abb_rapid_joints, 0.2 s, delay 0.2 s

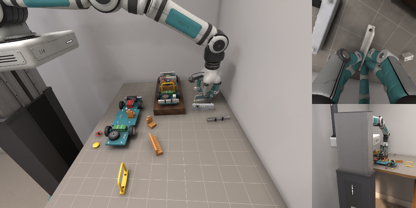R joints -1 85 37 11 59 -63, 778 58 33, -1 16 -99, 52 84 13, 7, tips 0 -12 146, 12 -4 146, 6 8 146, -7 10 147, -11 -4 147. Torso joints 806. Base. Camera 571 -560 406, -6 84 -55, 99 0 -11
MoveAbsJ [-1.3,85.1,36.9,11.0,58.7,-62.9], vmax, fine, tool0;
g_MoveTo 7.4;
Set_thumb [0.0,-12.5,146.4];
Set_index [12.0,-3.7,146.4];
Set_middle [6.2,8.2,146.3];
Set_ring [-6.7,10.4,146.6];
Set_little [-11.2,-3.8,147.0];
Set_torso [806.1];
Set_base [0.0,0.0,0.0];

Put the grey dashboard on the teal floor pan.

MoveAbsJ [-1.2,85.3,36.7,11.0,58.7,-63.0], vmax, fine, tool0;
g_MoveTo 8.2;
Set_thumb [0.0,-13.4,146.4];
Set_index [13.1,-3.6,146.5];
Set_middle [6.3,9.2,146.4];
Set_ring [-6.6,11.5,146.6];
Set_little [-12.1,-3.8,147.0];
